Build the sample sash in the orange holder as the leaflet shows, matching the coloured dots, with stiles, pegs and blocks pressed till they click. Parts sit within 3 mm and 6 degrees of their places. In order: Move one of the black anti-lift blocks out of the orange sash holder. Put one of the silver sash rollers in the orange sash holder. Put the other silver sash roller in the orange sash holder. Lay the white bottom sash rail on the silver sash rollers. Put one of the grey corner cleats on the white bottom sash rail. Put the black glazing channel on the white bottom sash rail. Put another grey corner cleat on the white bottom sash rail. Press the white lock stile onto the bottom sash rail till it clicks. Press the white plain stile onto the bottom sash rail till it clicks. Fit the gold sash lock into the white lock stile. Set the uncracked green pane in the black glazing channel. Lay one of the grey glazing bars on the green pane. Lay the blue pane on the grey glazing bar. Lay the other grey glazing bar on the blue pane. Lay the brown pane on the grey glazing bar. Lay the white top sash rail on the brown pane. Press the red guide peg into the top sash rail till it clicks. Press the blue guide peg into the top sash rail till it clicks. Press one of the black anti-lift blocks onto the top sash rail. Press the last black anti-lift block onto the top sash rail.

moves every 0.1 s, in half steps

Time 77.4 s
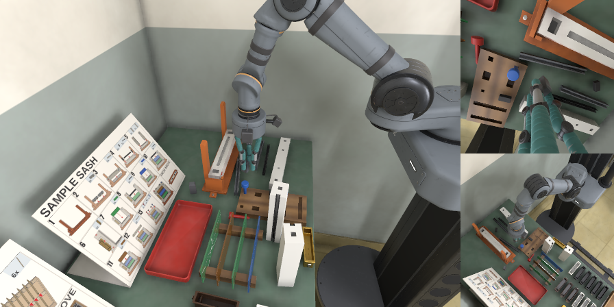C539 R510656422501600500418501558020e535529410

R431482505500466500500
R429484506500466500500
R429484506500466502500
R433486505499468502500
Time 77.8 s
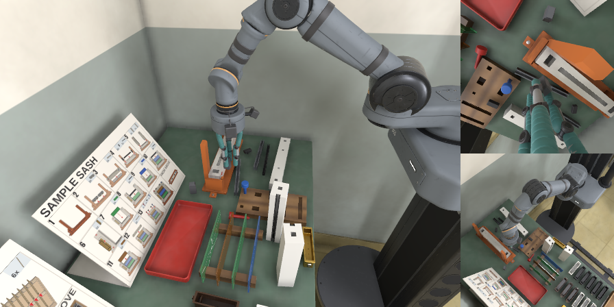C539 R495652424502600500406502535020e530533409

R441490505499470502500
R457502503500478502500
R474514503500488502500
R488514501
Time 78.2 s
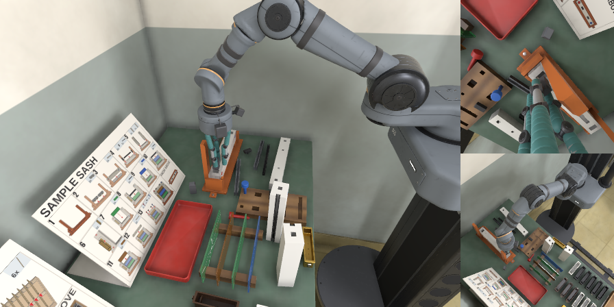C539 R487653424502600500402502522020e527538410

hold
hold
hold
hold
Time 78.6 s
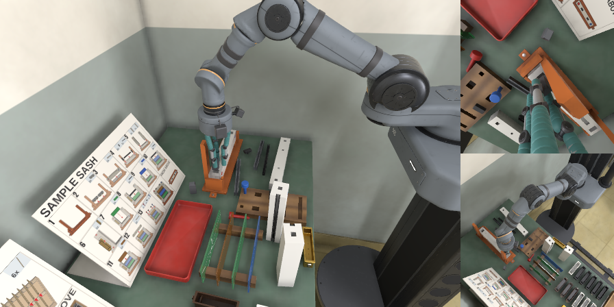C539 R487654424501600500402501522020e527538410

R498504500500498500500
R499508502
R499510502
R500510500
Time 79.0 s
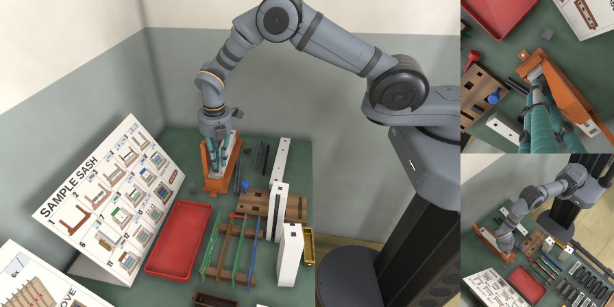C539 R487655424501600500402501521020e526539410

R500508500
R500506500
hold
hold
hold
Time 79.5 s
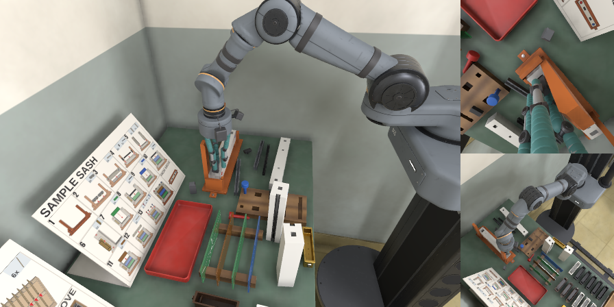C539 R487656424501600500402501521020e526540410

R500512500
R500524500
R500526500
R500518500
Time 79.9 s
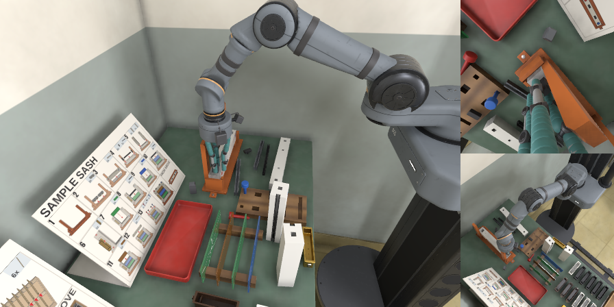C539 R487660424501600500402501521020e524543411

R500508500
hold
hold
R500500500500500500512
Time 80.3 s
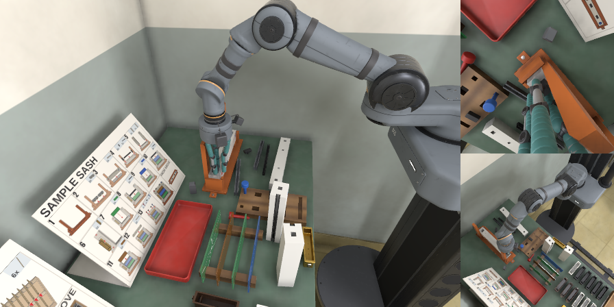C539 R487661424501600500402501521020e524544411

hold
hold
hold
hold
hold
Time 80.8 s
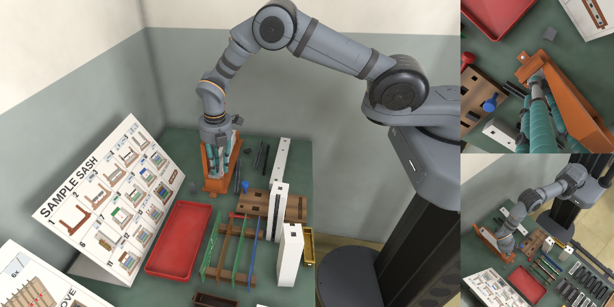C539 R487661424501600500402501521032e524544411

R500472500
R502446501
R517446510
R535464522
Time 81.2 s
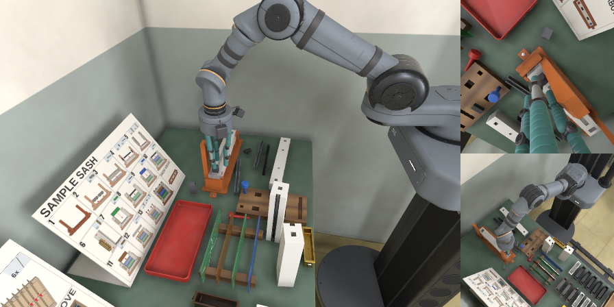C539 R488653425501600500402501521032e527537411

R554496544
R572522558500500498495
R584536563
R584536561500500500500
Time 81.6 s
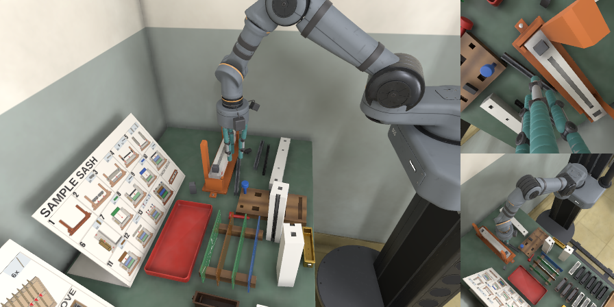C539 R502655436501600500402501521028e533533420

R584534561
R584534561
R584534561
R579532558
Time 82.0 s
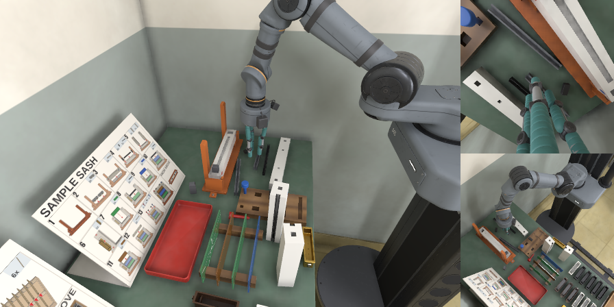C539 R520663449500600499402500521027e539535434

R564526548
R546520534
R525510518
hold
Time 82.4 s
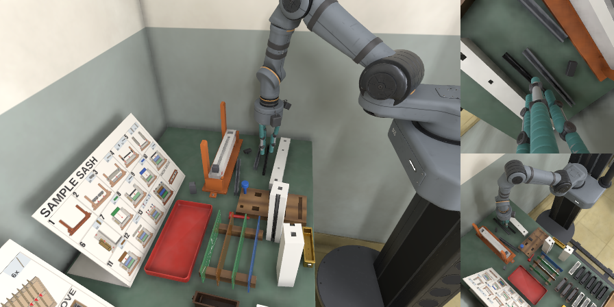C539 R531667457500600499402500521027e544537443

hold
hold
R500522500
R500544500
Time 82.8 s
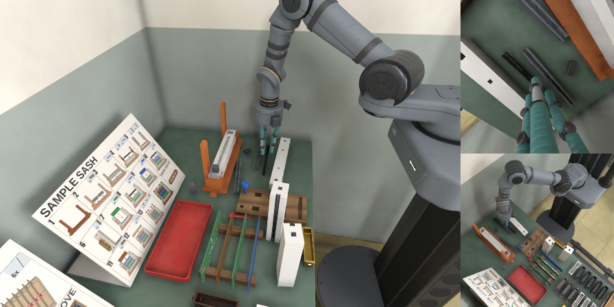C539 R531669457501600500402501521027e543538444

R500546500
R498534500
R500522500
R500510500
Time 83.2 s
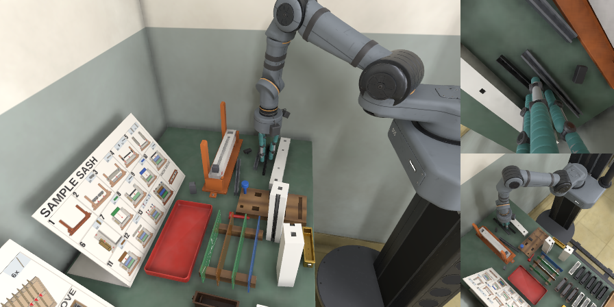C539 R531677457501600499402501521027e541545446

R500504500
hold
R500500500500498500473
hold
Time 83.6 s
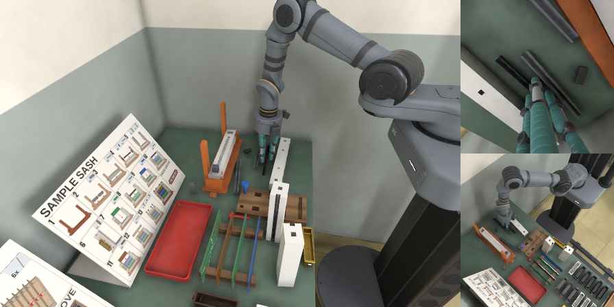C539 R531677457501600499402501521026e541546446

hold
hold
hold
hold
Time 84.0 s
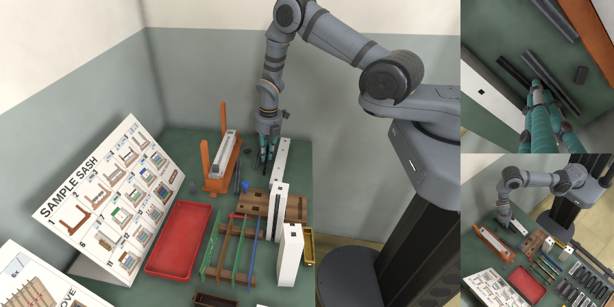C539 R531677457501600499402501520017e541546446

hold
hold
R500470500
R496442501
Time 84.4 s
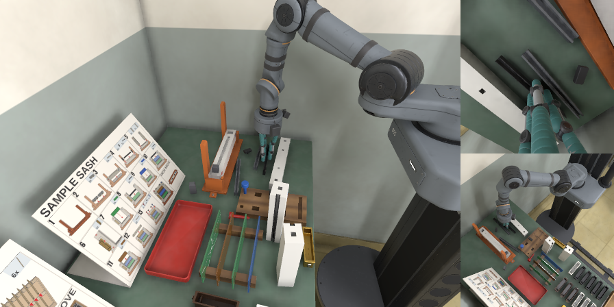C539 R531675457501600500402501520017e542544445

R481434499
R460440496
R426450494
R403460492500502498500
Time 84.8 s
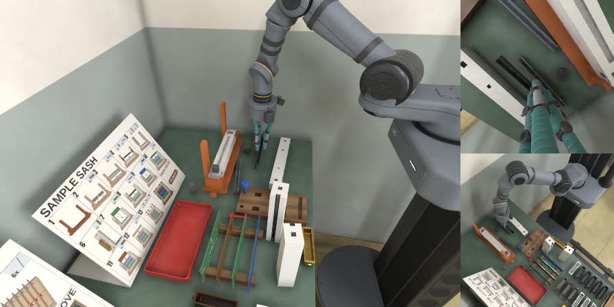C539 R522662456501600500402501520017e541535439

R393464492500502500500
R393466492
R397476493
R405492491
